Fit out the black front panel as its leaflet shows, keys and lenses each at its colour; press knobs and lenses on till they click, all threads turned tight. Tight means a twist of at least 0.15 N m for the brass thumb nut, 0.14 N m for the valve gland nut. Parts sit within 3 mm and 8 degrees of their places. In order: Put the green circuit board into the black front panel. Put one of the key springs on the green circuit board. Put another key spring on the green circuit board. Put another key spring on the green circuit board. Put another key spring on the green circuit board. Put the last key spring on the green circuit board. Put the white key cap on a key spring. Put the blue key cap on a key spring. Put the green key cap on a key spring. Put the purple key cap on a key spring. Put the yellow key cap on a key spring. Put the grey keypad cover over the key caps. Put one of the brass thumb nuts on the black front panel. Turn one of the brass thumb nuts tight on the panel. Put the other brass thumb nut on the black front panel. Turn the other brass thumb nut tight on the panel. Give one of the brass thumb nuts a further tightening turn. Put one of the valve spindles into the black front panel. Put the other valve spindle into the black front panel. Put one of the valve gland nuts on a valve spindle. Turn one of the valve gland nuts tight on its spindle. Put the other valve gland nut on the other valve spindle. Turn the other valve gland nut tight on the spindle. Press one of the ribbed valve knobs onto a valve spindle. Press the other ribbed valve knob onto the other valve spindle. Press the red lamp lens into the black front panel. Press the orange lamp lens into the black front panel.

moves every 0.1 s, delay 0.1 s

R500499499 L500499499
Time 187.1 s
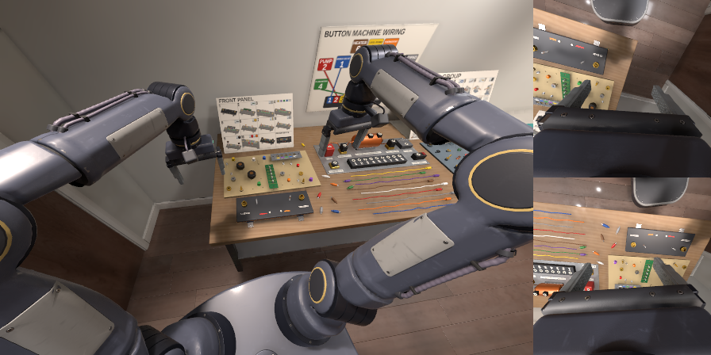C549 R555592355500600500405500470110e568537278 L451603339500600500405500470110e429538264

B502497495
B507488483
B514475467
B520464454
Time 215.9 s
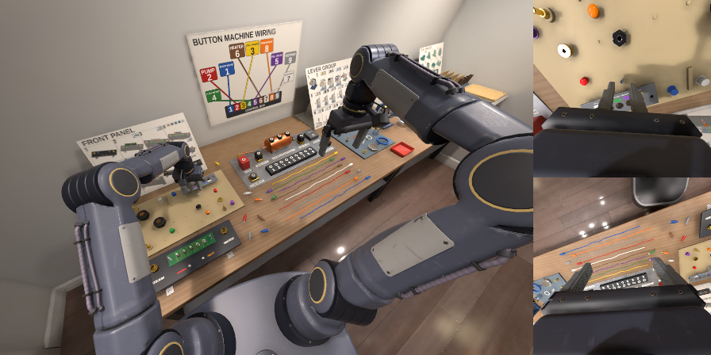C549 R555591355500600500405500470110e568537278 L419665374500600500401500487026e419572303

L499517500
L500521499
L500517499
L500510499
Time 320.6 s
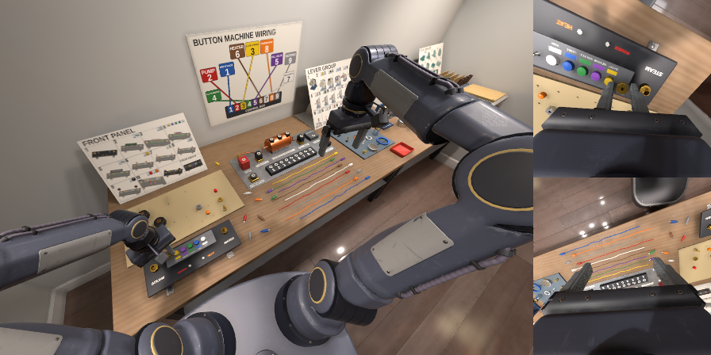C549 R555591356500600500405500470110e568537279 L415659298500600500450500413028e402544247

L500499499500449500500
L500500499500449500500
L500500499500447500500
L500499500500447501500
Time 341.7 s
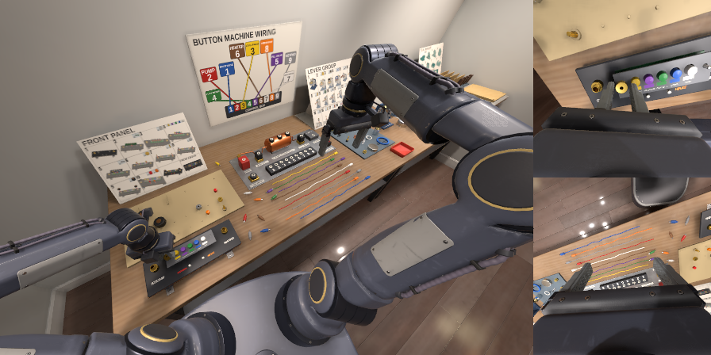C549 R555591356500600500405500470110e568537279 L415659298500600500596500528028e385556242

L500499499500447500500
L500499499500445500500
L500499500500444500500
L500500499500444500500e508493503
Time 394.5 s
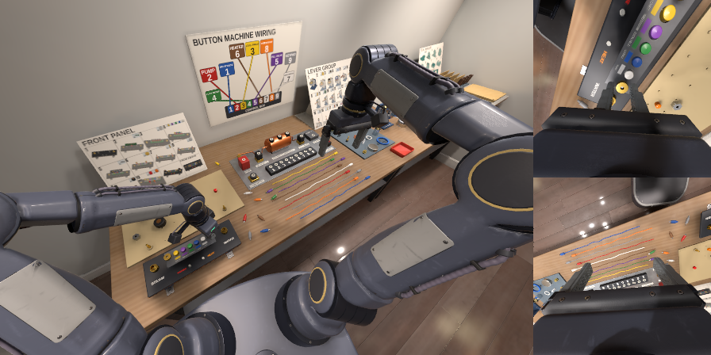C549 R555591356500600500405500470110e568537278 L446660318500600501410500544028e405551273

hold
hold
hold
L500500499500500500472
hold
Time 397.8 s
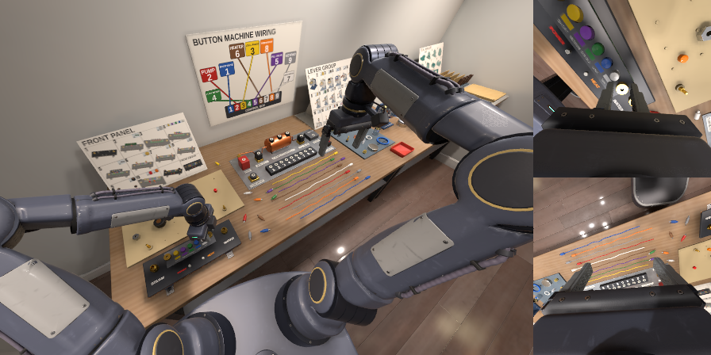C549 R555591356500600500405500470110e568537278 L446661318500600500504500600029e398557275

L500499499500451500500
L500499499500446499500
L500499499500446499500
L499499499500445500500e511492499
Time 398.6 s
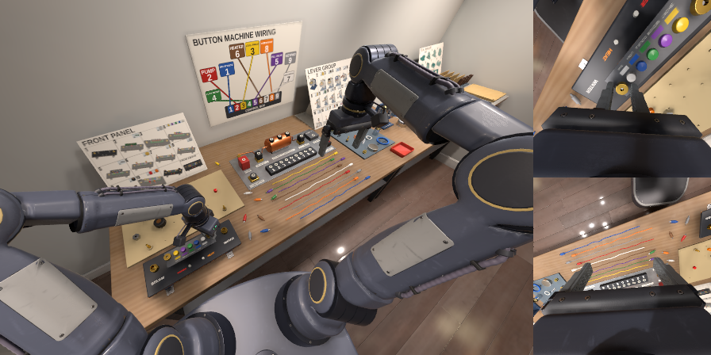C549 R555591356500600500405500470110e568537278 L446661318500600500408500539029e405551274

L500499499500500500471
hold
hold
hold
L499500499
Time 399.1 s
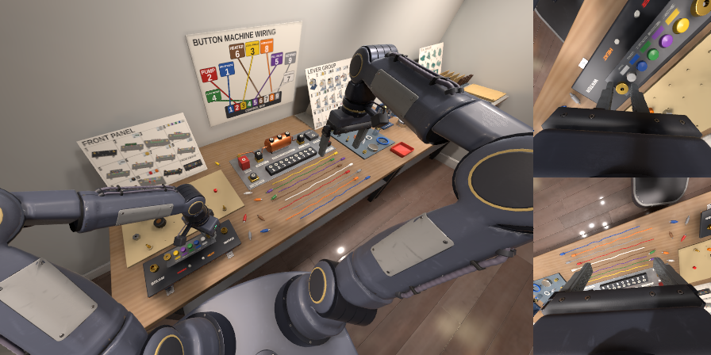C549 R555591356500600500405500470110e568537278 L446660318500600500408500539024e405551274

hold
L499500499500509500500
L499500499500526500500
L500500499500538500500
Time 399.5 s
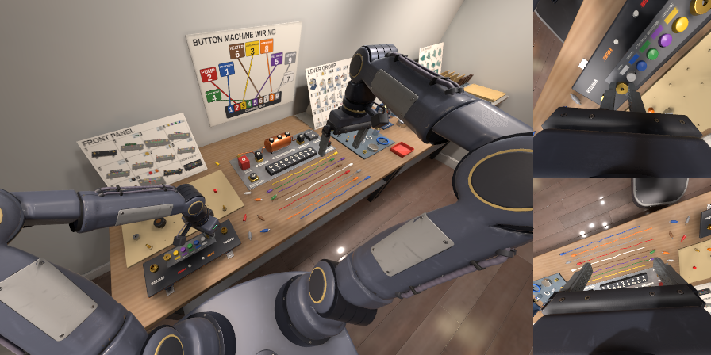C549 R555591356500600500405500470110e568537278 L446660318500600500413500549021e404552274

L500500499500540500500
L500500499500532500500
L500500499500516500500
hold
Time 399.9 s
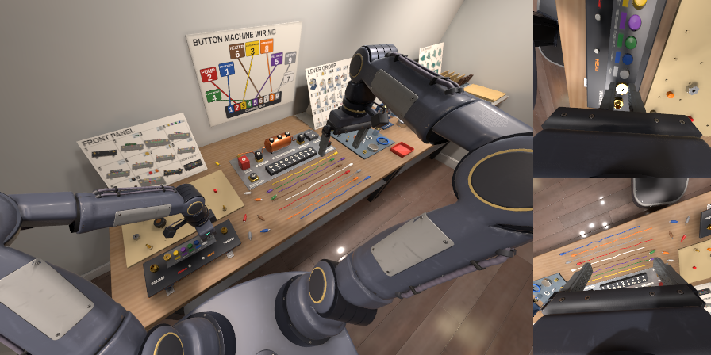C549 R555591356500600500405500470110e568537278 L446661318500600500446500584021e402554275

hold
hold
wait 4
L501500499501517500500
L501500499501534500500e490509502
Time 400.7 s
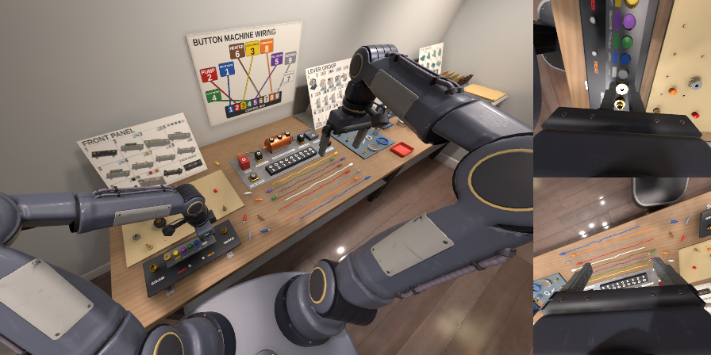C549 R555591356500600500405500470110e568537278 L446661318500600500455500589021e401554275

L500500499500541500500
L500500499500540500500
L500500499500525500500
hold
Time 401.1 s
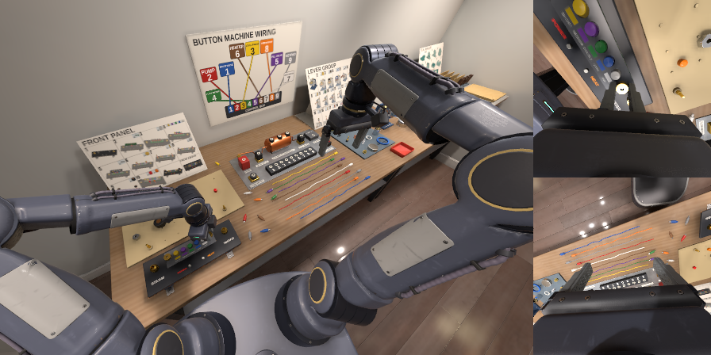C549 R555591356500600500405500470110e568537278 L447660318500600500505500600021e397558275

hold
hold
L500500499500500500510
L500500499500500500509
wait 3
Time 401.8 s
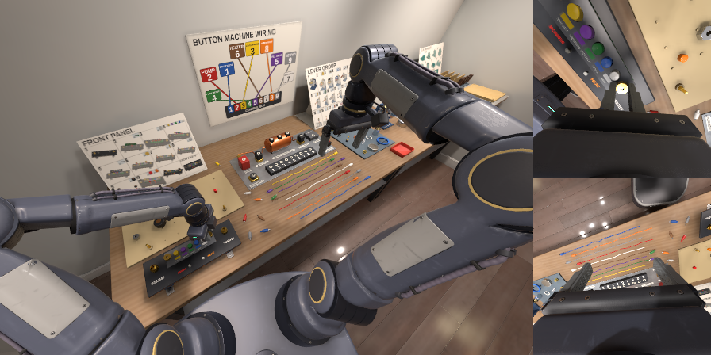C549 R555591356500600500405500470110e568537278 L447661318500600500506500600029e397558275

L500500499
L500500499500488500500
L500500499500466500500
L500499499500451500500
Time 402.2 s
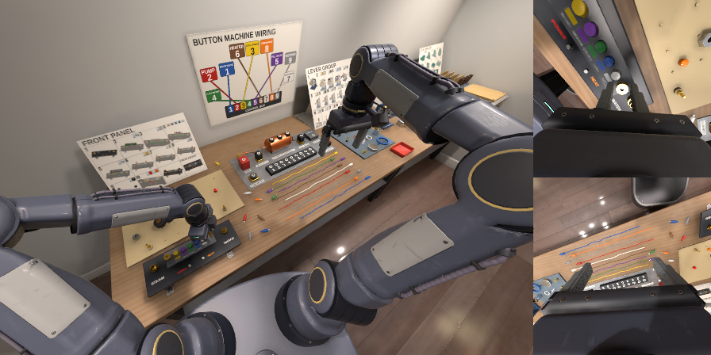C549 R555591356500600500405500470110e568537278 L447661318500600500483500599029e399557275

L500499499500446500500e512490498
L500499499500446500500
L499499499500447500500
L500499499500459500500
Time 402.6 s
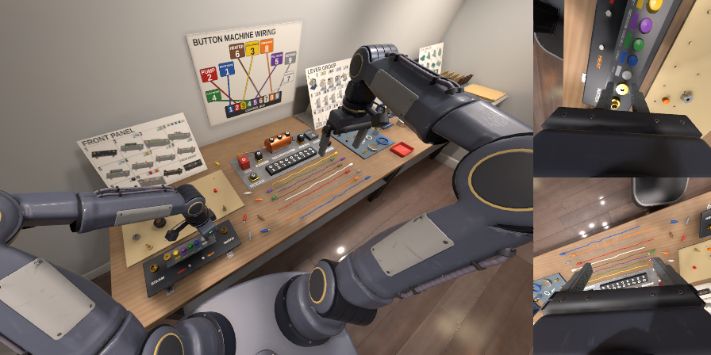C549 R555591356500600500405500470110e568537278 L446661318500600500417500555029e405552274

L500500499500480500500
hold
hold
L500499499500500500471
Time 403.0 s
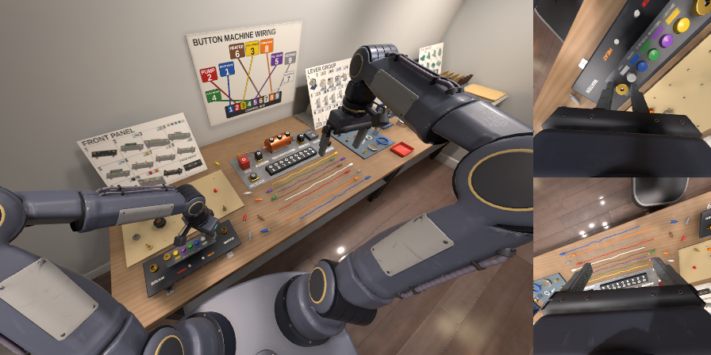C549 R555591356500600500405500470110e568537278 L446661318500600500408500540029e406551274

hold
hold
hold
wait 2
L500499499501509500500
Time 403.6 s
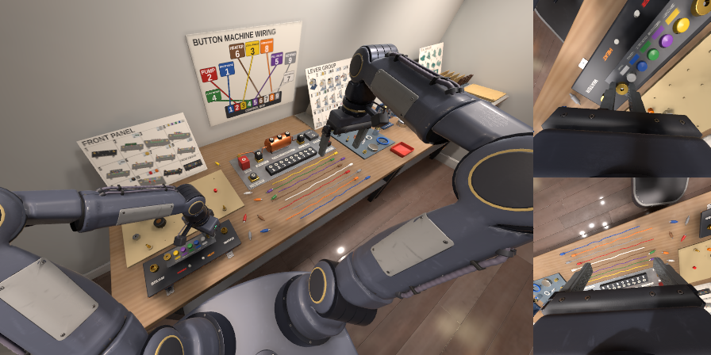C549 R555591356500600500405500470110e568537278 L446661318500600500408500540021e406551274

L500499499501525500500
L500500499500537500500e488509502
L500500499500541500500
L500500499500533500500
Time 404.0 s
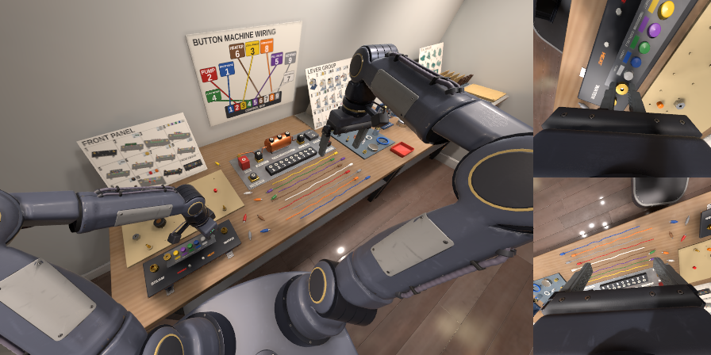C549 R555591356500600500405500470110e568537278 L446661318500600500430500572021e402554274

L500500499500516500500
hold
hold
L500500499500517500500
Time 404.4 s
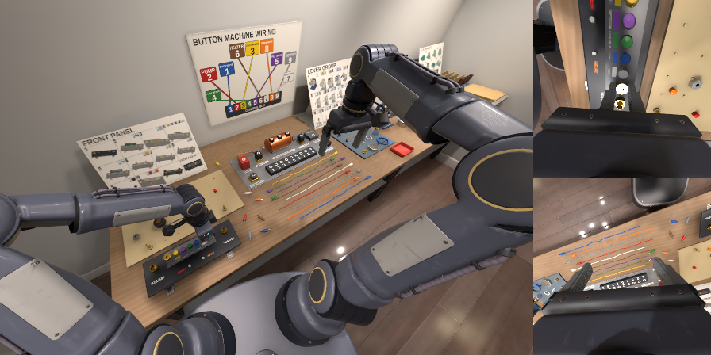C549 R555591356500600500405500470110e568537278 L446661318500600500447500585021e401554275

L500500499500534500500
L500500499500540500500
L500500499500538501500
L500500499500525501500e492507503
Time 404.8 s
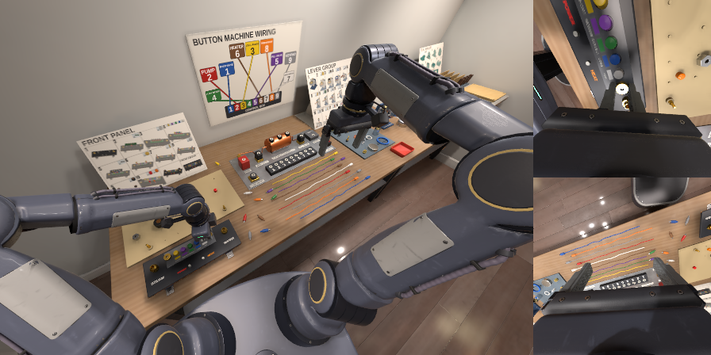C549 R555591356500600500405500470110e568537278 L446661318500600500491500600021e398557275

L500500499500509500500
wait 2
L500500499500500500510
L500500499500500500509
hold
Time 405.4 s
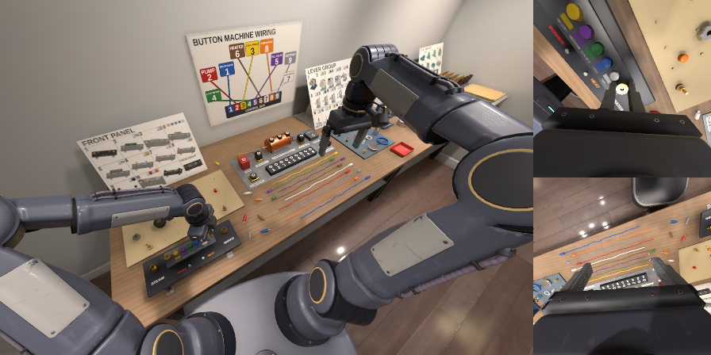C549 R555591356500600500405500470110e568537278 L446661318500600500506500600020e397558276

hold
hold
L500499499
L500499499500496500500
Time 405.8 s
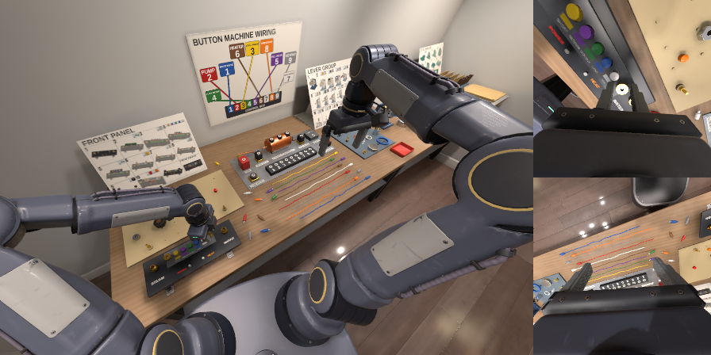C549 R555591356500600500405500470110e568537278 L447661318500600500506500600029e397558276

L500499499501477500500
L500499499501457500500
L500499499500448500500
L500499499500446499500
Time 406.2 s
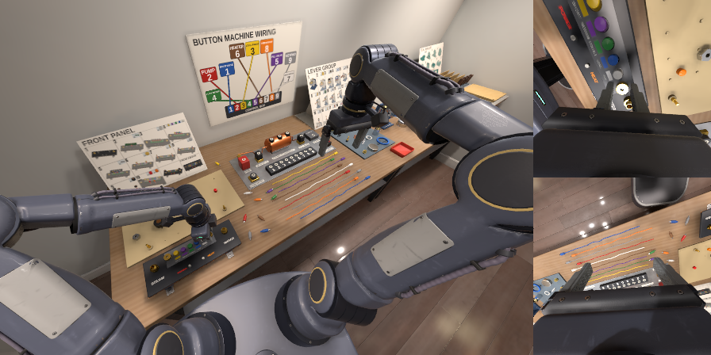C549 R555591356500600500405500470110e568537278 L447661318500600500463500593029e401555275

L500500499500446499500
L500499499500449500500e510493499
L500499499500469500500
L500499499500488500500
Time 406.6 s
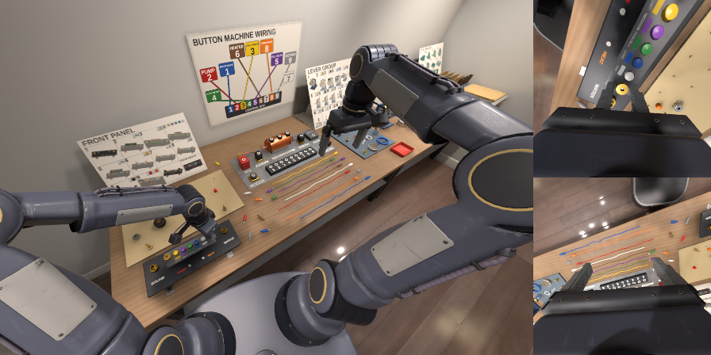C549 R555591356500600500405500470110e568537278 L447661318500600500410500543029e405551274

hold
L500500499500500500471
hold
hold
hold
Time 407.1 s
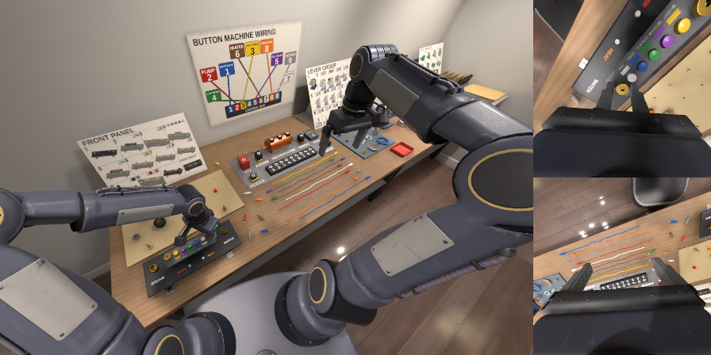C549 R555591356500600500405500470110e568537278 L447661318500600500408500539029e405551274

hold
hold
L500499499500503500500
L500499499500517500500
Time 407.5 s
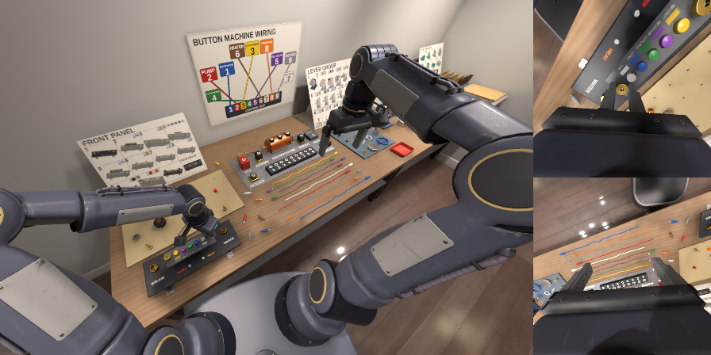C549 R555591355500600500405500470110e568537278 L446661318500600500408500540021e405551274

L500499499500533500500
L500499499500540500500
L500500499500539500500
L501500499500525500500
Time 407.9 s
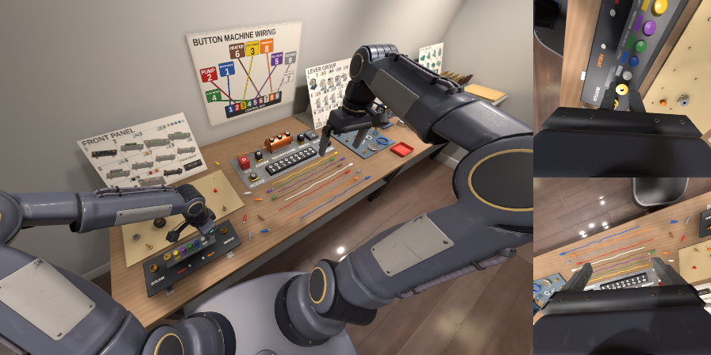C549 R555591355500600500405500470110e568537278 L446661318500600500435500576021e402554275

hold
hold
hold
L500500499500517500500
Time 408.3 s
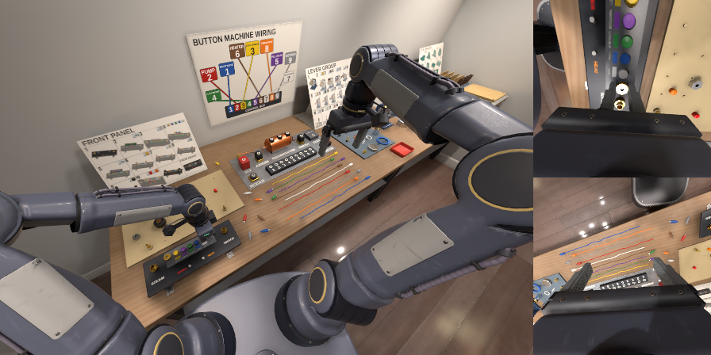C549 R555591355500600500405500470110e568537278 L446661318500600500447500585021e402554275

L500500499500534500500
L500500499500540500500e487510502
L500500499500539500500
L500500499500525500500
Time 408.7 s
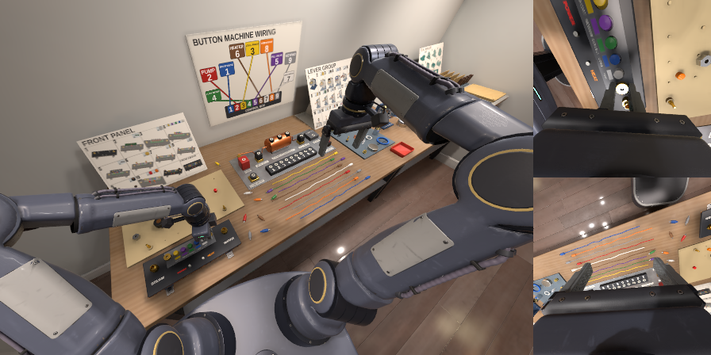C549 R555591355500600500405500470110e568537278 L446661318500600500491500600021e397558276

hold
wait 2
L500500499500500500510
L500500499500500500509
hold
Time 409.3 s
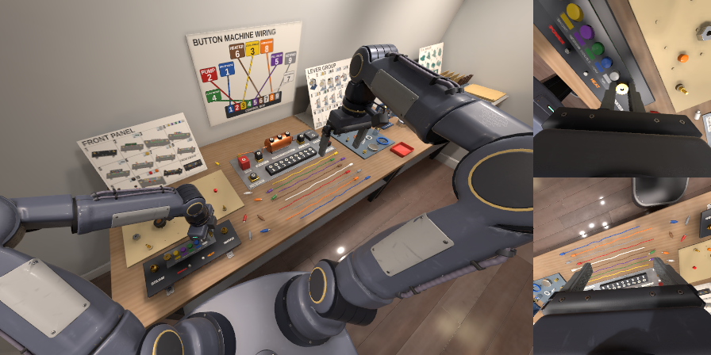C549 R555591356500600500405500470110e568537278 L446661318500600500506500600020e397558276

hold
hold
L500499499
L500499499501488500500
